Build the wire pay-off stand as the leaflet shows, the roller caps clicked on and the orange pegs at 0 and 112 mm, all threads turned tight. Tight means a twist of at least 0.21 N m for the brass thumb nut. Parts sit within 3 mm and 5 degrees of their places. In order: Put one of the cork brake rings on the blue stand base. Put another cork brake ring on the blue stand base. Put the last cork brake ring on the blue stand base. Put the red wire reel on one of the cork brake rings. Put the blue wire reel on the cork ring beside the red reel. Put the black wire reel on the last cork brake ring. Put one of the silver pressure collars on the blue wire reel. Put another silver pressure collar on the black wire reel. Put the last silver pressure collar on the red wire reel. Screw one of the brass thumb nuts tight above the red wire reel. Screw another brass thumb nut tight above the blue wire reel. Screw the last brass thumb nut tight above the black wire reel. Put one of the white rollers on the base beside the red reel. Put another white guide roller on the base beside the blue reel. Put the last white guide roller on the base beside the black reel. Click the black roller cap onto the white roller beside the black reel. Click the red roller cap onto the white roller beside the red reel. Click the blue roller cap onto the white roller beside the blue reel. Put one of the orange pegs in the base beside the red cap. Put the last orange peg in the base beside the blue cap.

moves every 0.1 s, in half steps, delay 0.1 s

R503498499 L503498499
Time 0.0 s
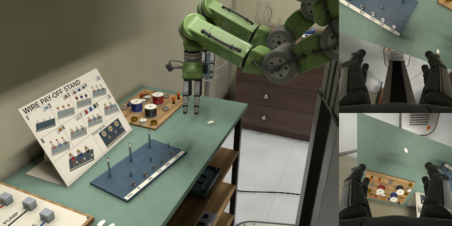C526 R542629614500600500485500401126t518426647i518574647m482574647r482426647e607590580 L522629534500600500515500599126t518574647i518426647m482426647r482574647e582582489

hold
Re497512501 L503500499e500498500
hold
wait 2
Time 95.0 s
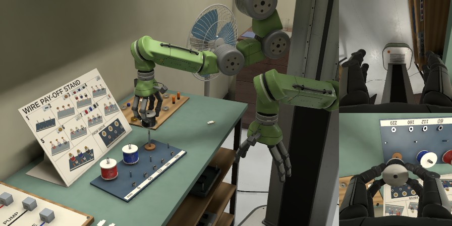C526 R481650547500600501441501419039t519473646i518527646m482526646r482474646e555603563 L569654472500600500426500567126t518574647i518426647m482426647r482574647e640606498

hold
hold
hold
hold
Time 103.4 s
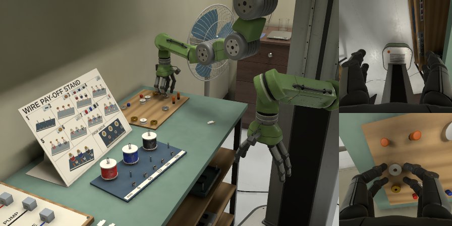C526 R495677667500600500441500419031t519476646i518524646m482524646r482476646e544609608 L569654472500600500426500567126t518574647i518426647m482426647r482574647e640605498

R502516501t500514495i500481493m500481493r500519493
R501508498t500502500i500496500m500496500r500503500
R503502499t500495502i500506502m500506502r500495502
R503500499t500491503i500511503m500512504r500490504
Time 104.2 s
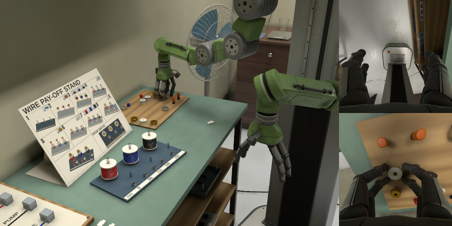C526 R495681667500600500441500419027t519479647i518521647m482521647r482479647e544609608 L569654472500600500426500567126t518574647i518426647m482426647r482574647e640605498

Rt500505500i500494500m500494500r500506500
Rt500505500i500494500m500494500r500505500
Rt500505500i500494500m500494500r500506500
Rt500505500i500499500m500494500r500501500
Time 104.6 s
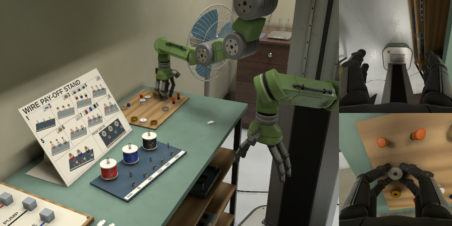C526 R495681667500600500441500419015t519485647i518516647m482514647r482485647e544609608 L569654472500600500426500567126t518574647i518426647m482426647r482574647e640605498

Rt500502499i500495498m500496498r500504498
Rt500505497i500490496m500491496r500509496
Rt500506497i500488495m500489495r500512495
R503496499m500491496r500510496
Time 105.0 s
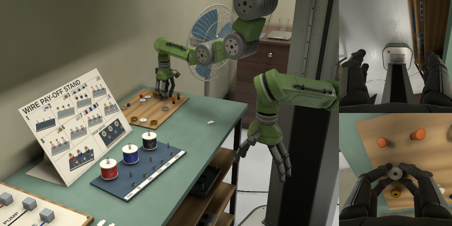C526 R495681667500600500441500419012t519487646i518514646m482512646r482487646e544609608 L569654472500600500426500567126t518574647i518426647m482426647r482574647e640606498

R501482498t499506498i500491497m500493497r500508497
R499468491
R496468469e499494496 Le498510499
R491476440e508514463 Le498508499
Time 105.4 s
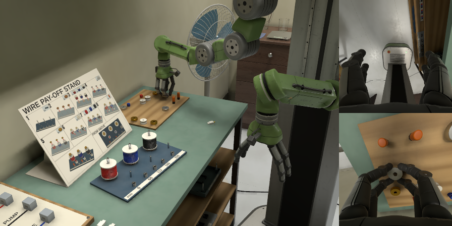C526 R495678667500600500441500419010t519487646i518513646m482511646r482488646e544609607 L569654472500600500426500567126t518574647i518426647m482426647r482574647e640605498

R483480414e514522446
R479482398e515520442
R479482394
R479486392
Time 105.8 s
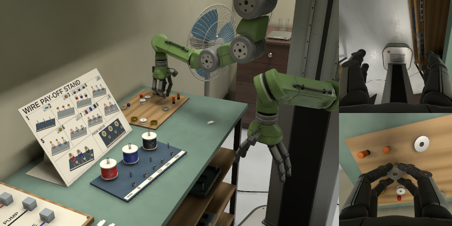C526 R491673650500600501441501419010t519487646i518513646m482511646r482488646e547612596 L569654472500600500426500567126t518574647i518426647m482426647r482574647e640606498

R479484394
R477484393
R478482391
R478482391
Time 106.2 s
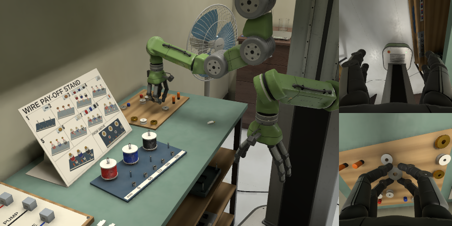C526 R487670627500600501441501419010t519487646i518513646m482511646r482488646e551614585 L569654472500600500426500567126t518574647i518426647m482426647r482574647e640606498

R479484394
R479484394
R479482392
R478482391
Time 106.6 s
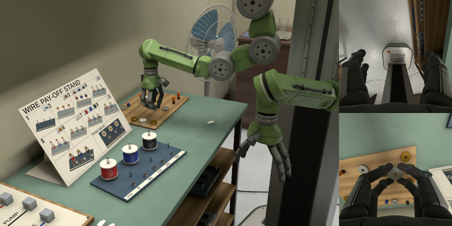C526 R481666601500600501441501419010t519487646i518513646m482511646r482488646e554612575 L569654472500600500426500567126t518574647i518426647m482426647r482574647e640606498

R478482391
R479484392
R479482392
R479482394
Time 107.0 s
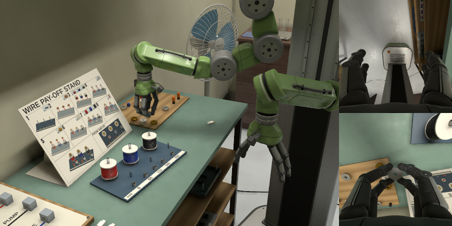C526 R476663577501600501441501419010t519487646i518513646m482511646r482488646e552609569 L569654472500600500426500567126t518574647i518426647m482426647r482574647e640606498

R479482394
R479482394
R479480392e468486468
R479482394e465486465
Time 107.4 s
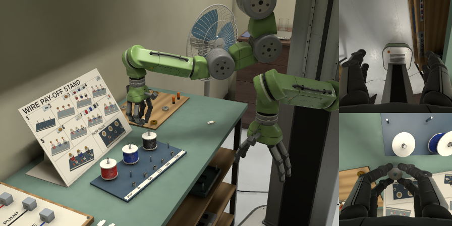C526 R472660557501600501441501419010t519487646i518513646m482511646r482488646e547606565 L569654472500600500426500567126t518574647i518426647m482426647r482574647e640606498

R478482396e464482463
R481482399e465480461
R484488415
R488494435
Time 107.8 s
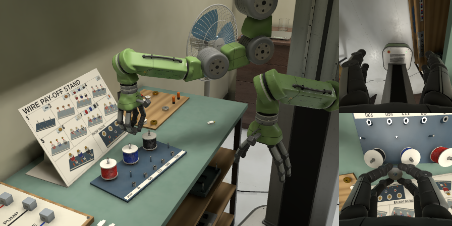C526 R466656532501600501441501419010t519487646i518513646m482511646r482488646e538602554 L569654472500600500426500567126t518574647i518426647m482426647r482574647e640606498

R494506462
R499516483
R503514497
R502502501
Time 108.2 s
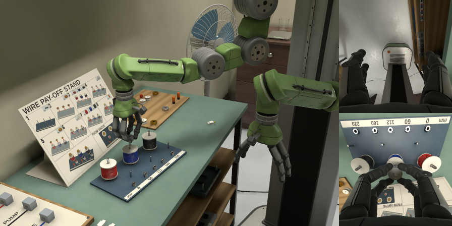C526 R465658525501600501441501419010t519487646i518513646m482511646r482488646e536601552 L569654472500600500426500567126t518574647i518426647m482426647r482574647e640606498

hold
Rt499506497i501491496m501494498r501507497
hold
hold
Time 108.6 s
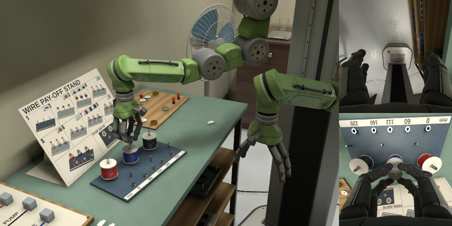C526 R465658524500600500441500419009t519488646i518513646m482511646r482488646e536602552 L569654472500600500426500567126t518574647i518426647m482426647r482574647e640606498

hold
hold
hold
R504498501
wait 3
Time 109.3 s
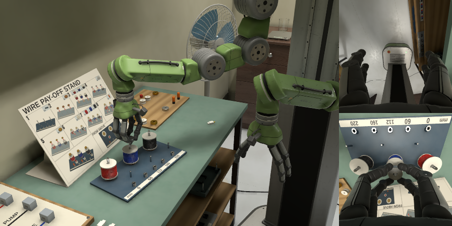C526 R465658525500600500441500419009t519488646i518513646m482511646r482488646e537602552 L569654472500600500426500567126t518574647i518426647m482426647r482574647e640606498

R504502501
R503506503
R501510503
R502512501i501491497m501493497r501507498
R503512499
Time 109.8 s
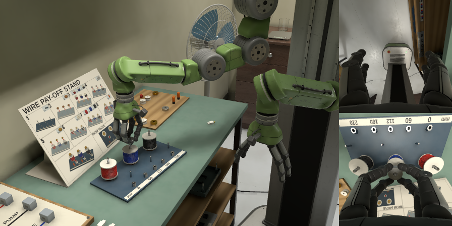C526 R465660525501600500441501419009t519488646i518513646m482511646r482488646e537602552 L569654472500600500426500567126t518574647i518426647m482426647r482574647e640606498

R503510499
R502514501
R502518501
R502518501i501491497m501493498r501507498
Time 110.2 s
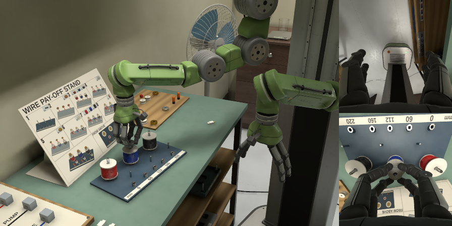C526 R465664525501600500441501419009t519488646i518513646m482511646r482488646e537604552 L569654472500600500426500567126t518574647i518426647m482426647r482574647e640606498

R504514501i501491497m501493498r501507498
R504506501i501491497m501493497r501507497
Ri501491497m501493497r501507497
Ri501491497m501493497r501507497
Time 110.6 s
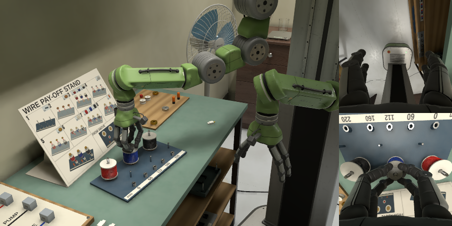C526 R465666525501600500441500419009t519488646i518513646m482511646r482488646e537605552 L569654472500600500426500567126t518574647i518426647m482426647r482574647e640606498

Ri501491497m501493497r501507497
Rt499504498i501493497m501495498r501505498
Rt500501499i500498499m500498499r500502499
Rt500499500i500501500m500501500r500499500
Rt500499500i500501500m500501500r500499500
